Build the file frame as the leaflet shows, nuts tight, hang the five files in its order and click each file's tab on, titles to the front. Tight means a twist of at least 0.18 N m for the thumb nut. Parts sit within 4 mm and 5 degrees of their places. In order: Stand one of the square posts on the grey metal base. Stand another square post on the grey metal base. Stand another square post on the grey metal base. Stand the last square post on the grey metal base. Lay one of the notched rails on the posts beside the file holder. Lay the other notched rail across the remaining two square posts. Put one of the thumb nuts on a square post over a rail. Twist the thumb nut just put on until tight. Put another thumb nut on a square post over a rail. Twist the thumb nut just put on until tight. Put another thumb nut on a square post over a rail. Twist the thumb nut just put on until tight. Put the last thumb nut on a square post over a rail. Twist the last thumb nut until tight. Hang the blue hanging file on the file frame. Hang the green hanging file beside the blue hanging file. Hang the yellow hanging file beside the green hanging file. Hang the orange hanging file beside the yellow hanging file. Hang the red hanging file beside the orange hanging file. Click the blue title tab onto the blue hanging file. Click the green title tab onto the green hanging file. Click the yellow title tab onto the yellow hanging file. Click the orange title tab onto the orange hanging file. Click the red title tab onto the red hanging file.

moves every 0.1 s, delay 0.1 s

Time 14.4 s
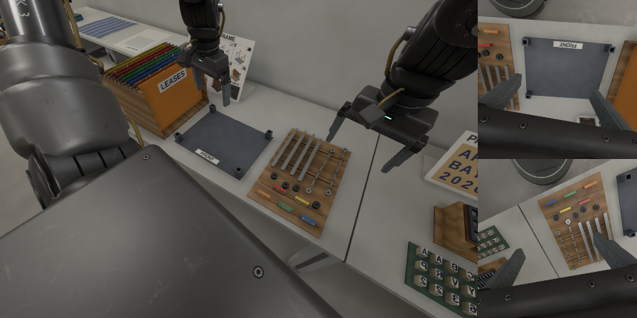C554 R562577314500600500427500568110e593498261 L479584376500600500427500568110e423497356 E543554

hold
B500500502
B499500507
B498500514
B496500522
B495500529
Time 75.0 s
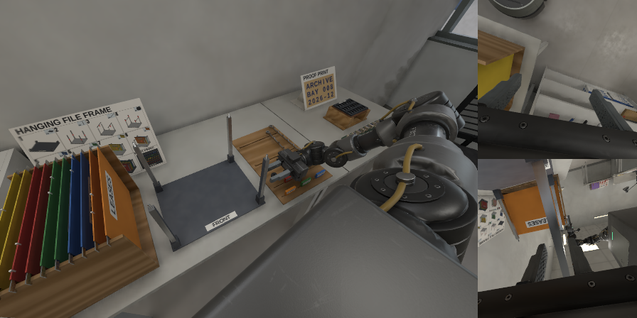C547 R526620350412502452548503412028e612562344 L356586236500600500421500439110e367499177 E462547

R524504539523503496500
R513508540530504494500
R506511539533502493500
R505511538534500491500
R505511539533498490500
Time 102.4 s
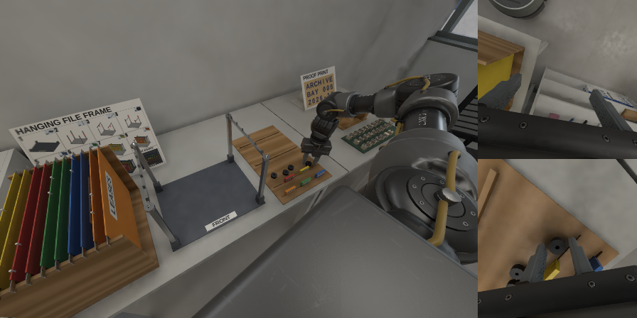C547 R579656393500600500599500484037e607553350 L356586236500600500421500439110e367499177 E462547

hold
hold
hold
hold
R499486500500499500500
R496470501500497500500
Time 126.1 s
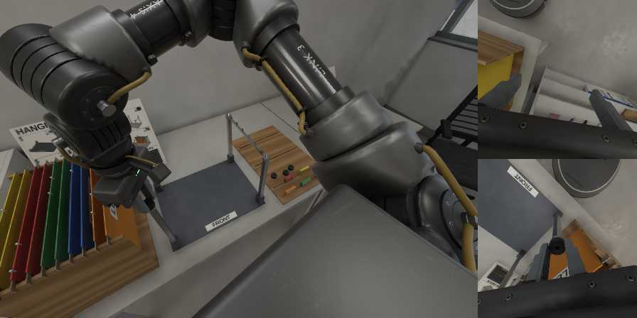C547 R447593306500600500519500402033e495503340 L356586236500600500421500439110e367499177 E462547

R501500500500441500500
R501499500500441500500
R501499500500442500500e502492494
R500500500500442500500
R500500500500441500500
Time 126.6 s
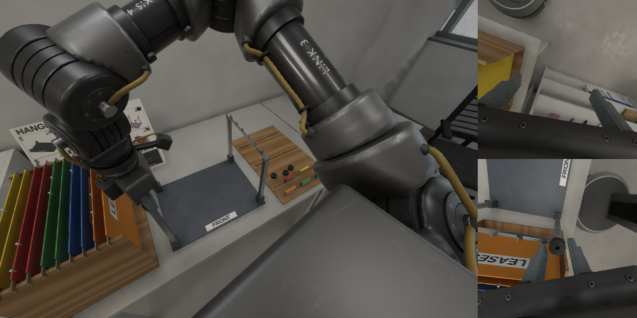C547 R447592306500600500590500456033e496499337 L356586236500600500421500439110e367499177 E462547

R500500500500441500500e501492494
R500500500500442500500
R500499500500442500500
R500500500500442500500e501492494
R500500500500442500500
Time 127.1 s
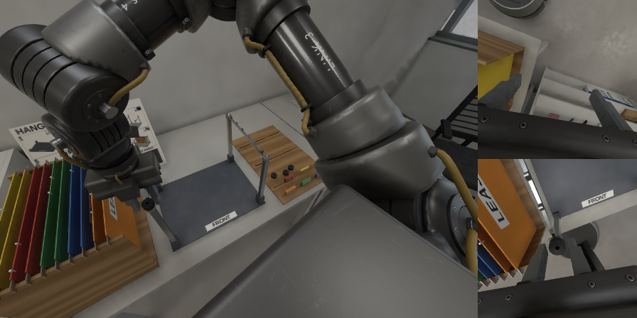C547 R447592306500600500578499563033e496495334 L356586236500600500421500439110e367499177 E462547

R500500500499442500500
R501499500499442500500e502492494
R500499500500442500500
R500499500500441501500
R500500500500442500500
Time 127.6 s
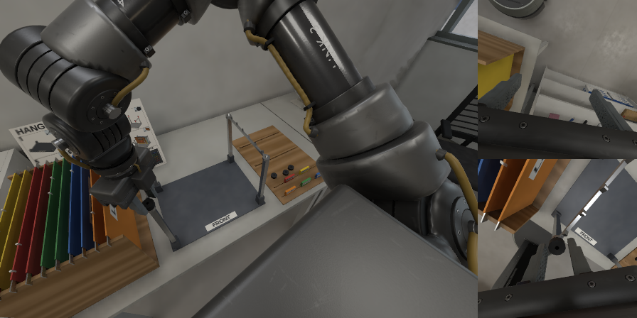C547 R447592306500600500498500600033e496492331 L356586236500600500421500439110e367499177 E462547

R500500500500441500500e502492492
R500500500500442500500
R501500500500442500500
R501500500500441500500e501493493
R501500500500441500500
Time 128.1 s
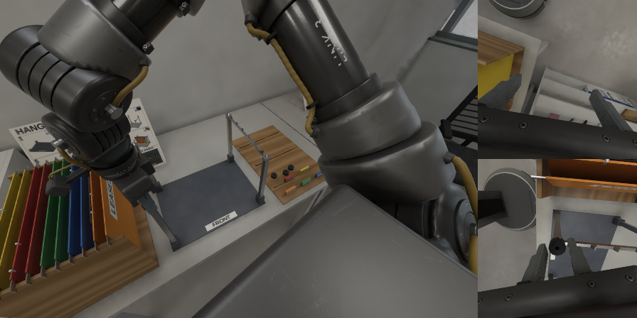C547 R447592306500600501414500551033e497488328 L356586236500600500421500439110e367499177 E462547

R500500500499441500500
R500500500500441500500e500493491
R500500500500442500500
R501500500500442499500
R500499500500454500500
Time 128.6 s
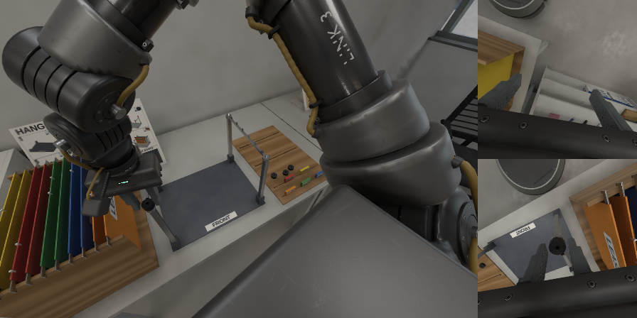C547 R447593306500600500417500444033e497485324 L356586236500600500421500439110e367499177 E462547

R500499501500475500500
hold
hold
hold
R500500499500523500481e500501501
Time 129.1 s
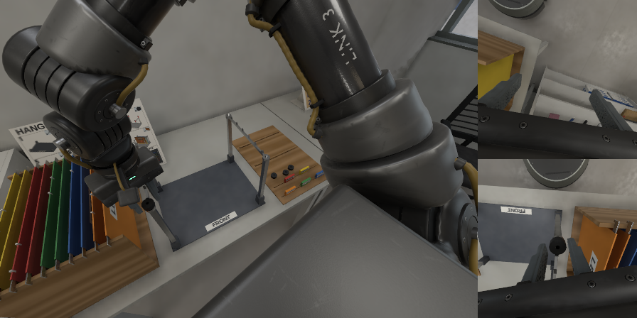C547 R447592306500600500432500427033e497484323 L356586236500600500421500439110e367499177 E462547

R500500499500546500500
R500500500500558500500
R500500501500558500500e500506508
R500500500500559500500
R500500500500559500500
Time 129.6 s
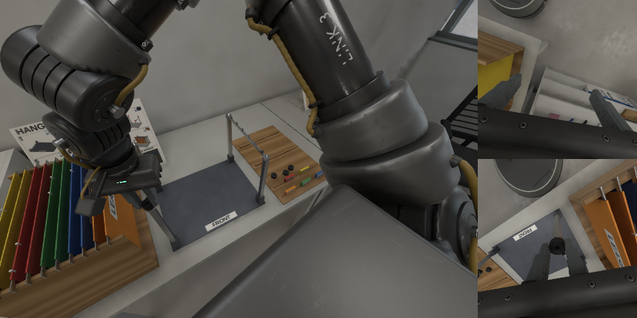C547 R447592306500600500400500499025e497487326 L356586236500600500421500439110e367499177 E462547

R500500500500559500500e500506508
R500500500500559500500
R501500500500559500500
R500500500501558500500
R500500500500558500500e499506506
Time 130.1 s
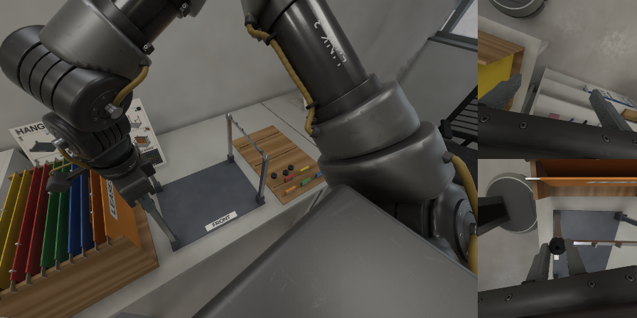C547 R447592306500600500456500590025e497491331 L356586236500600500421500439110e367499177 E462547

R500500500500559500500
R500500500501558500500
R500500500501559500500
R500500500500559500500e500506505
R501500500500559500500
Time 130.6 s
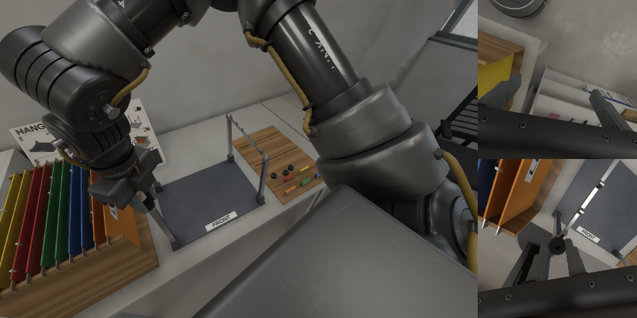C547 R447592306500600500546500589025e496494334 L356586236500600500421500439110e367499177 E462547

R501500500500558500500
R500500500500558500500
R500500500500558500500e498506504
R500500500500558500500
R500500500500559500500
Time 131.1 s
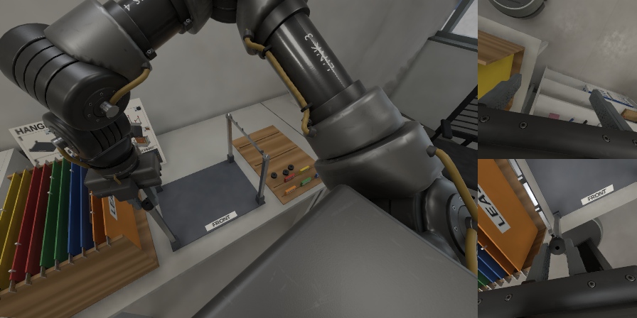C547 R447592306500600500600500507025e496498337 L356586236500600500421500439110e367499177 E462547

R500500500500558500500
R500500500500559500500e498506504
R500500500500558500500
R501500500500558500500
R501500500500559500500e499507504
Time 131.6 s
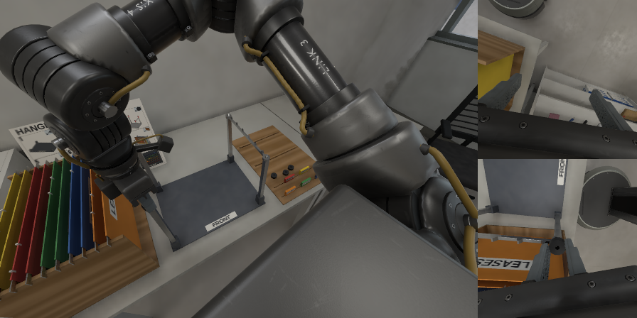C547 R447593306500600500559500419025e495502340 L356586236500600500421500439110e367499177 E462547

R500500500500559500500
R500500500500555500500
R500500500500537500500
hold
hold
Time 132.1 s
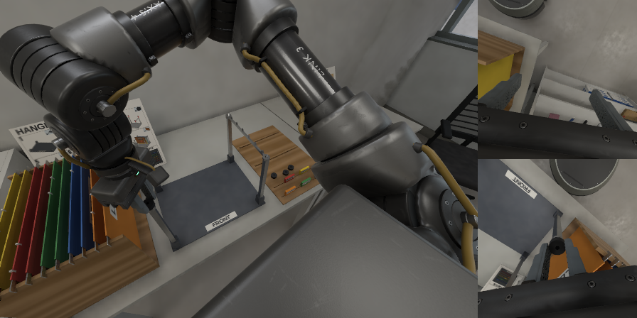C547 R447593306500600500480500402025e495505341 L356586236500600500421500439110e367499177 E462547

R500500500500500500500
hold
R500500500500488500514
R500500500500466500508e501493496
R501500500500449500500
R501500500500442500500
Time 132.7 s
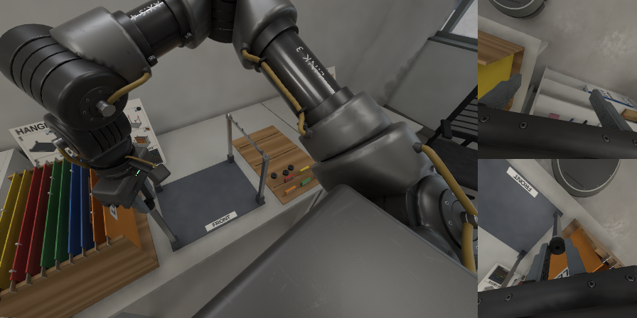C547 R447593306500600500509500400025e495503340 L356586236500600500421500439110e367499177 E462547

R501500500500442500500e501493495
R500500500500442500500
R500500500500441500500
R500500500500441500500e501492494
R500500500500442500500
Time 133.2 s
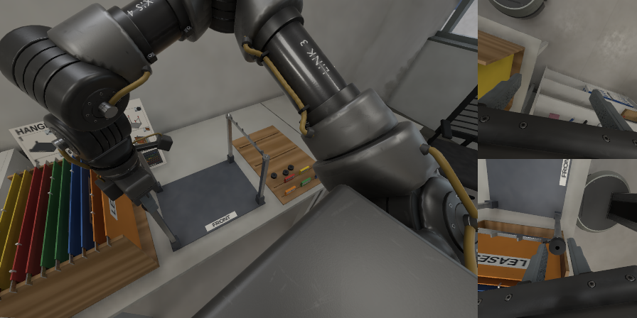C547 R447593306500600500589500455033e495500338 L356586236500600500421500439110e367499177 E462547

R500499500500441500500
R500500500500441500500e502492494
R500500500500442500500
R501500500500442500500
R501499500500442500500e502492494
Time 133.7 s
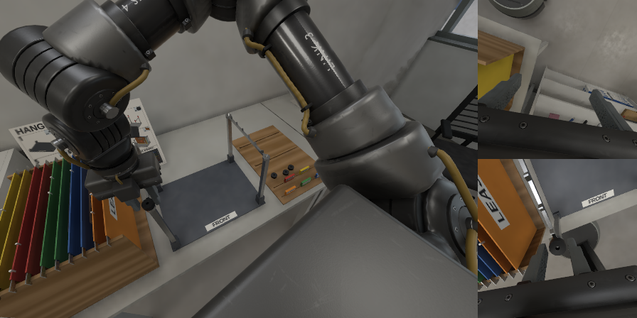C547 R447593306500600500585500553033e496496335 L356586236500600500421500439110e367499177 E462547

R500500500500442500500
R500500500500441500500
R500500500499442500500e502492494
R500499501499442500500
R500499500500441500500
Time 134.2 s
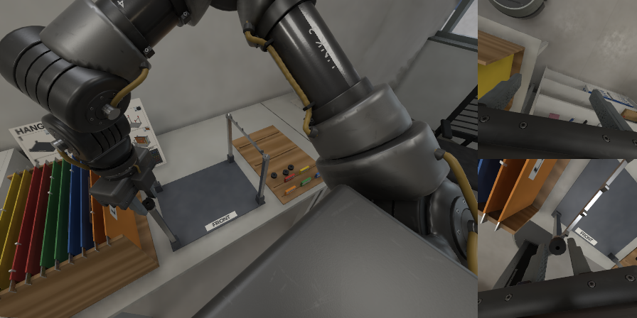C547 R447592306500600500488500599033e497492331 L356586236500600500421500439110e367499177 E462547

R500500500500441501500
R500500500500442500500e501492493
R500500500500443500500
R500500500500442500500
R501500500500442500500e501493492
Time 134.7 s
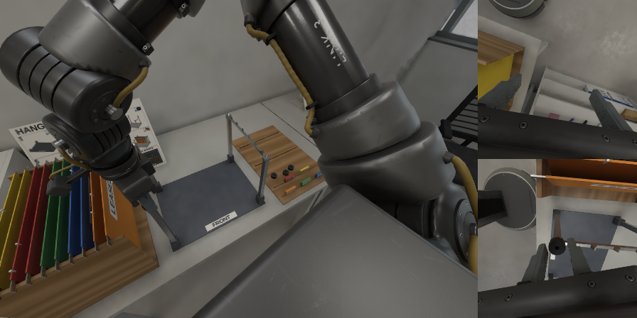C547 R447593306500600500414500551033e497489328 L356586236500600500421500439110e367499177 E462547

R501500500500441500500
R501500500500441500500
R500499500500442500500e500493491
R500500500500442499500
R500500500500453499500
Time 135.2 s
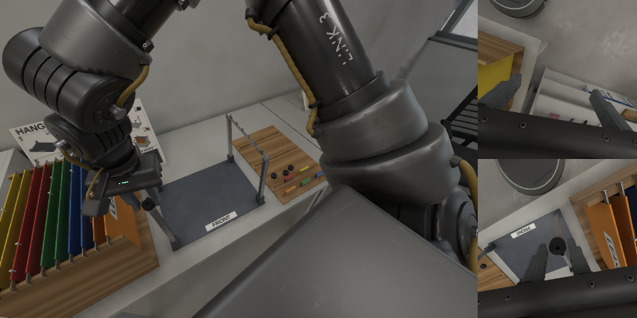C547 R447593306500600500412500453033e497485323 L356586236500600500421500439110e367499177 E462547

R500500500499475500500
hold
R501500500500500500500
hold
hold
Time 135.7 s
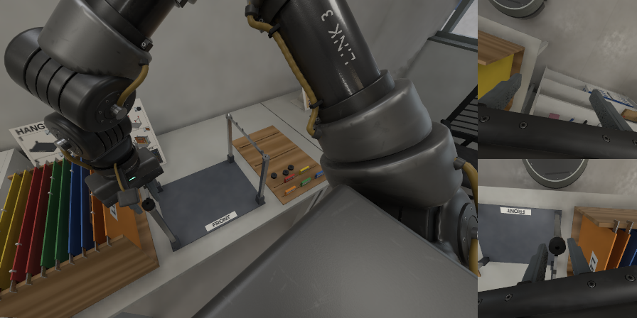C547 R447593306500600500431500427033e497485323 L356586236500600500421500439110e367499177 E462547

R500500500500522500481
R500500500500543500500e501503505
R500500501500555500500
R500500501500555500500
R500500500500557500500
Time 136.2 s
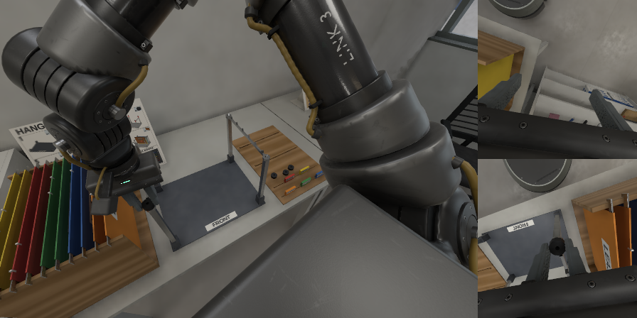C547 R447593306500600500403500477025e497487326 L356586236500600500421500439110e367499177 E462547

R500500500500556500500e500505506
R500500500500556500500
R500500500500555500500
R500500500500555500500
R500500500500556500500e500505506
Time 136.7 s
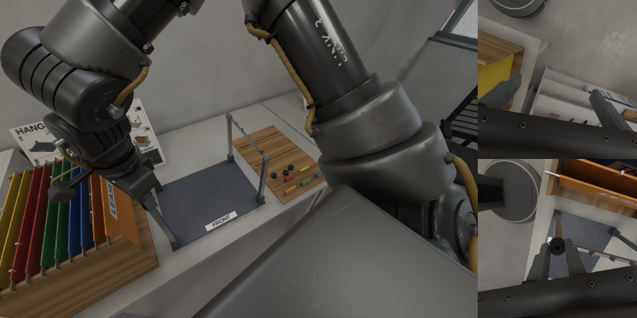C547 R447593306500600500426500567024e497490330 L356586236500600500421500439110e367499177 E462547

R500500500500556500500
R501500500501555500500
R501500500501555500500
R500500500500556500500e499506506
R500500500500556500500
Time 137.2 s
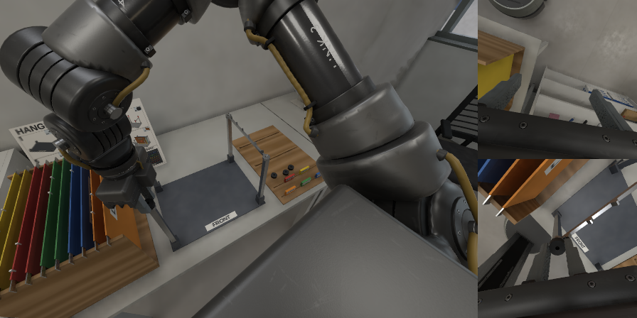C547 R447593306500600500524500597024e497493333 L356586236500600500421500439110e367499177 E462547

R500500500500556500500
R500500500501556500500
R500500500500556500500e499505504
R500500500500556500500
R501500500500555500500
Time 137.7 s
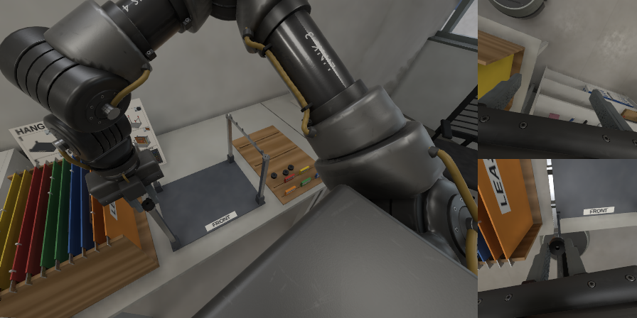C547 R447593306500600500590500543024e496497336 L356586236500600500421500439110e367499177 E462547

R501500500500556500500
R500500500500555500500
R500499500500548500500e499504502
R500499500500540500500
R500499500500535500500
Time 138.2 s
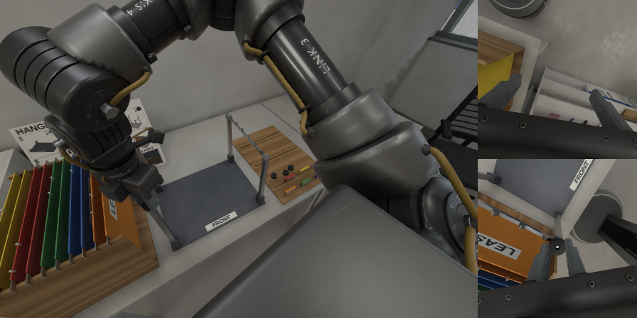C547 R447593306500600500590500456024e496500338 L356586236500600500421500439110e367499177 E462547

R500499500500535500500
R500499500500534500500
R500499500500533500500
R500499500500526500500e500501501
R500499500500518500500
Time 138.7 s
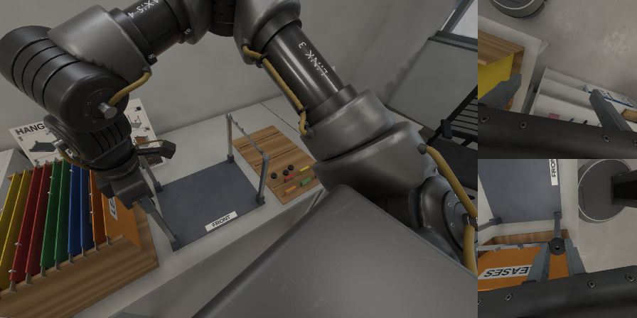C547 R447593306500600500552500414024e495502340 L356586236500600500421500439110e367499177 E462547

R500500500500494500500
R500500500500489500500
hold
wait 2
R500500500500499500515
R500500500500499500512
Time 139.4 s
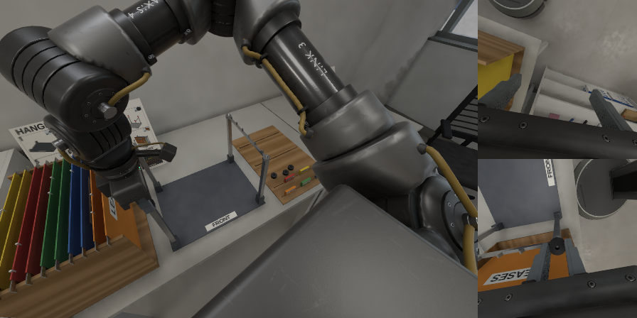C547 R447593306500600500552500415024e495502339 L356586236500600500421500439110e367499177 E462547

hold
hold
hold
hold
R502487501
R505474504500499500500
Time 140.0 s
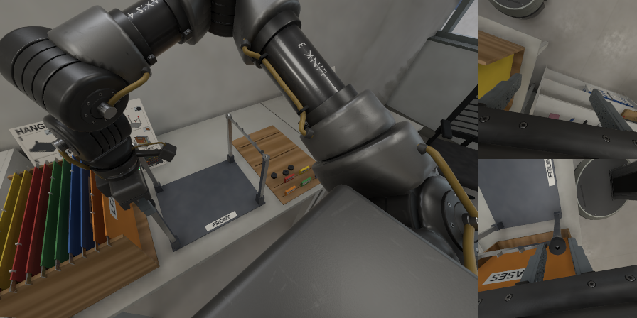C547 R447592306500600500553500415036e496501339 L356586236500600500421500439110e367499177 E462547

R515470514500497500500
R528477525500495500500
R537487534500494500500
R540496538500493500500
R540500539500493500500
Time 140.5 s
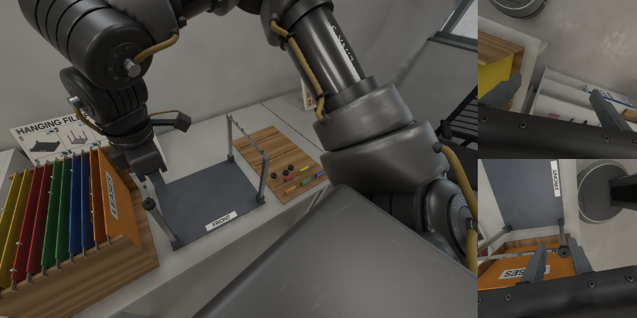C547 R459582316500600500559500419036e514496347 L356586236500600500421500439110e367499177 E462547

R540501539500493499500e549502520
R541500538500493499500e550501515
R541500537500493500500e550495507
R541500538500493500500e550497506
R541500539500493500500e548502506
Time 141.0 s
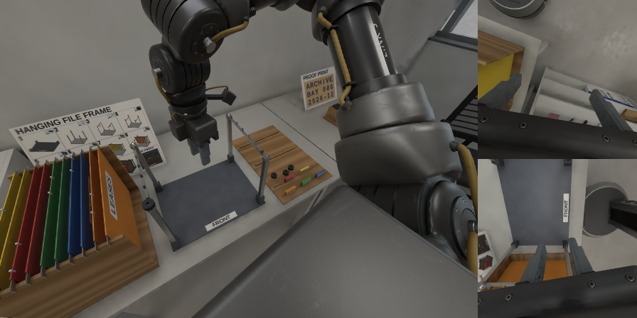C547 R481582338499600500569500428036e540496354 L356586236500600500421500439110e367499177 E462547

R541501539500493499500
R541501539501493499500
R541501539501493500500e543503497
R540500538501493500500e541501494
R541499538501493500500e538506496
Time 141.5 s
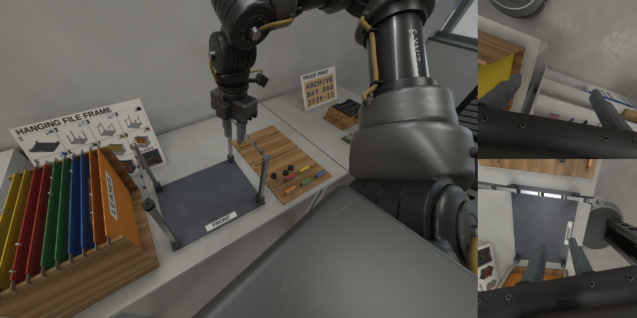C547 R500583355499600500577500436036e563499354 L356586236500600500421500439110e367499177 E462547

R540500538500493499500e535512499
R541503539500493499500e532513498
R540505539500492499500e527514499
R539512537501492500500e526516500
R537521533501492500500
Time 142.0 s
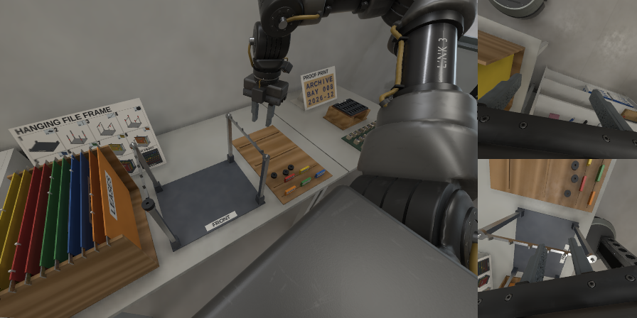C547 R520584374500600499585500447036e579506354 L356586236500600500421500439110e367499177 E462547

R532533527501492500500
R527542522501491499500
R521549517501492499500
R516551511501493500500
R515552508501493500500e510536508
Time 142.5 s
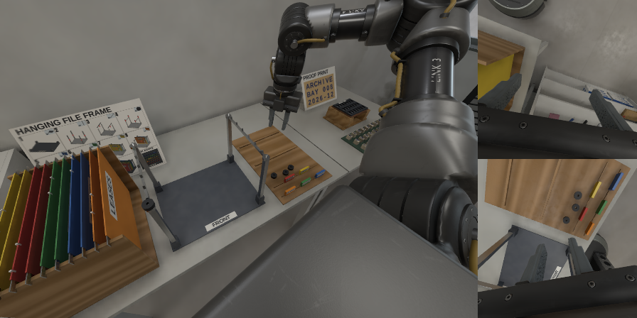C547 R536606386500600499592500461036e586520357 L356586236500600500421500439110e367499177 E462547

R517551506501494500500e512538506
R522550504501495500500e517540502
R527548502501497500500e520539498
R533545499500498500500e524536493
R535542497e524532490
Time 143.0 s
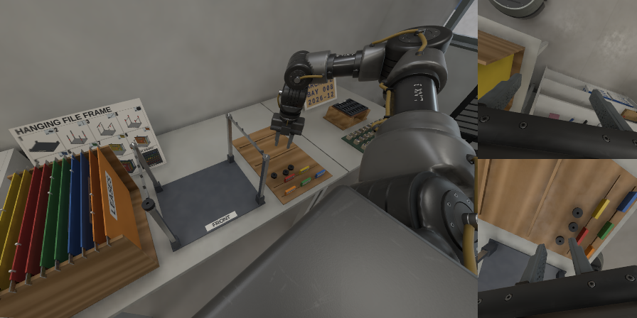C547 R546629388500600500595500468036e595539358 L356586236500600500421500439110e367499177 E462547

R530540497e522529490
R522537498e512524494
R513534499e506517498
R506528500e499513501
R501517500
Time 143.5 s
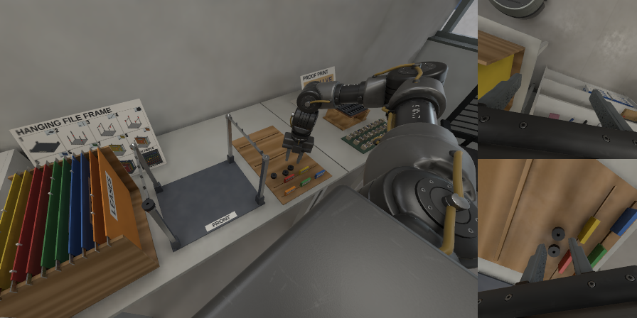C547 R558649387500600499595500469036e600550355 L356586236500600500421500439110e367499177 E462547

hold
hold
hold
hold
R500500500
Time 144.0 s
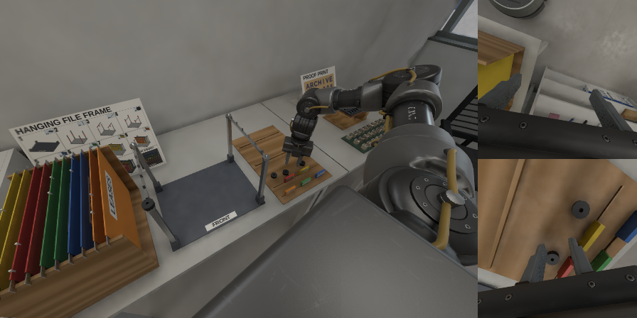C547 R558651387500600500595500469036e600551355 L356585236500600500421500439110e367499177 E462547

hold
hold
R502491500
R504480502
R515477508501497500500
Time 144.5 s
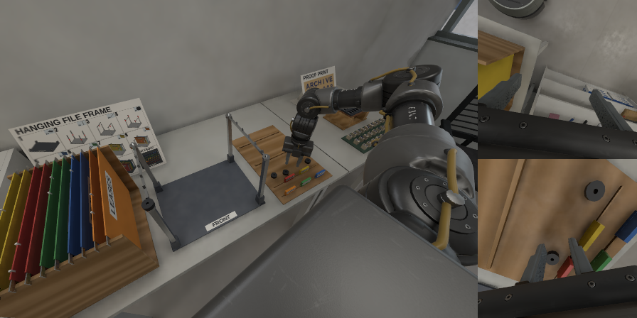C547 R558649387500600500595500469036e601550354 L356586236500600500421500439110e367499177 E462547

R531482514500494500500
R539494517500493500500
R537507517500493500500
R526518511500495500500
R513523506
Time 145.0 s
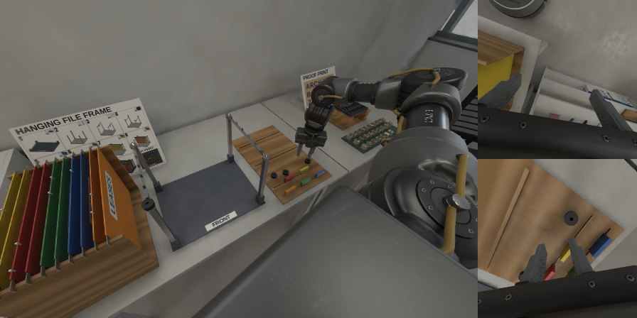C547 R573645394500600500598500478036e607551350 L356585236500600500421500439110e366499177 E462547

R504517502
R501508500
R500501500
hold
R500500500
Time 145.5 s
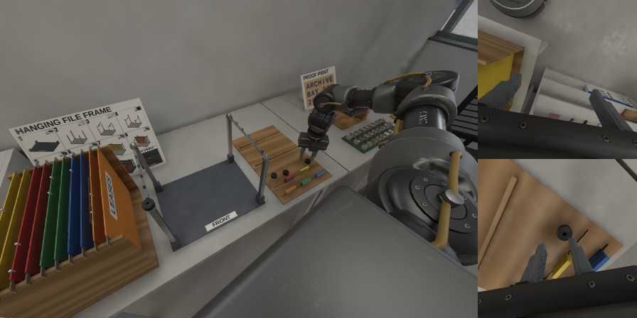C547 R575651395499600500598501479036e606552351 L356586236500600500421500439110e367499177 E462547

R502500501
R509500504500504500500
R515500506500506499500
R511500504
R504500502
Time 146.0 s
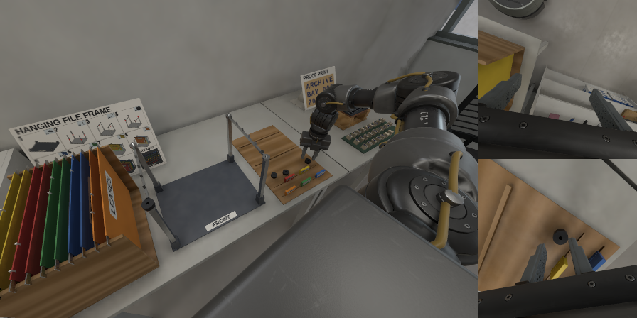C547 R579651397500600500597500474036e606552350 L356586236500600500421500439110e367499177 E462547

hold
hold
R499507500
R500514500
R500514500
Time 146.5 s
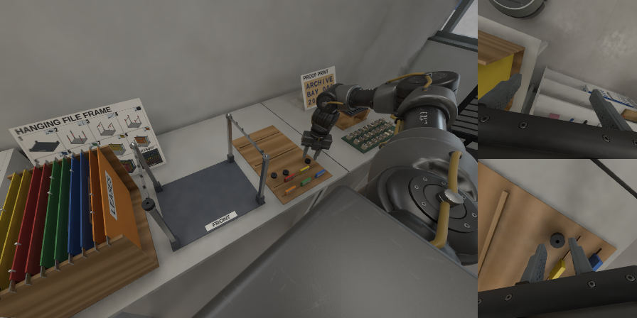C547 R579653397500600500597500474036e605553351 L356586236500600500421500439110e367499177 E462547

R500509500
R499504500
R500502500
R500501500
hold
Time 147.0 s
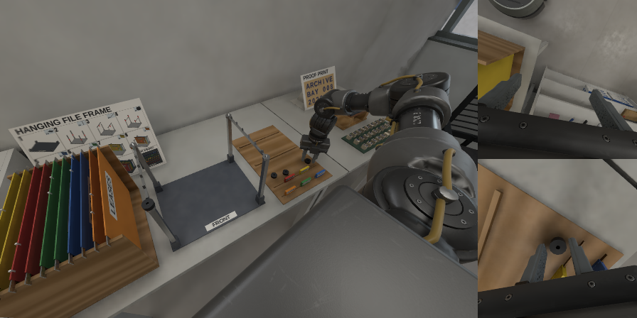C547 R579656397500600500597500474036e604554352 L356586236500600500421500439110e367499177 E462547

hold
R500500500500500501464
hold
hold
hold
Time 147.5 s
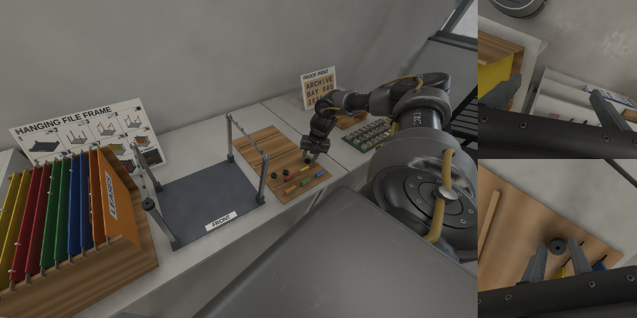C547 R579656397500600500597500474027e605554352 L356586236500600500421500439110e367499177 E462547

hold
hold
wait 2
R499485500
R497469500500498500500
R489456501500490500500
